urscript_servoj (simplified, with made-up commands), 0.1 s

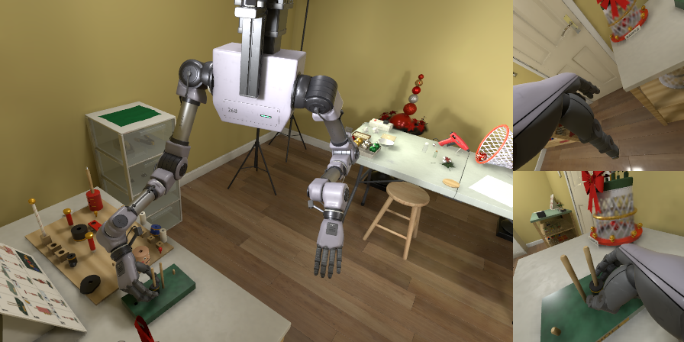R joints 18 7 68 60 -68 -21, 519 -148 58, -25 64 -72, 93 36 0, 38, tips 15 20 124, 23 73 125, 5 73 125, -11 40 64, -27 38 59. L joints -38 23 132 0 -52 15, 306 344 152, 10 12 -99, -99 6 -9, 96, tips 15 12 123, 26 -105 124, 5 -106 125, -16 -106 122, -40 -102 103. Torso joints 685. Base. Camera 1061 291 898, -83 -21 -51, -29 95 7
right: servoj([0.3125, 0.1240, 1.1803, 1.0509, -1.1889, -0.3731])
right: rq_move(155)
right: set_thumb([0.015, 0.020, 0.124])
right: set_index([0.023, 0.073, 0.125])
right: set_middle([0.005, 0.073, 0.125])
right: set_ring([-0.011, 0.040, 0.064])
right: set_little([-0.027, 0.038, 0.059])
left: servoj([-0.6654, 0.3933, 2.3036, 0.0076, -0.9048, 0.2679])
left: rq_move(0)
left: set_thumb([0.015, 0.012, 0.123])
left: set_index([0.026, -0.105, 0.124])
left: set_middle([0.005, -0.106, 0.125])
left: set_ring([-0.016, -0.106, 0.122])
left: set_little([-0.040, -0.102, 0.103])
set_torso([0.685])
set_base([0.000, 0.000, 0.0000])

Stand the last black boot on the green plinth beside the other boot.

right: servoj([0.3300, 0.1484, 1.1700, 1.0721, -1.2022, -0.3729])
right: set_index([0.023, 0.072, 0.125])
right: set_ring([-0.012, 0.040, 0.066])
left: servoj([-0.6640, 0.3911, 2.3035, 0.0079, -0.9057, 0.2658])
set_base([0.000, 0.000, -0.0001])
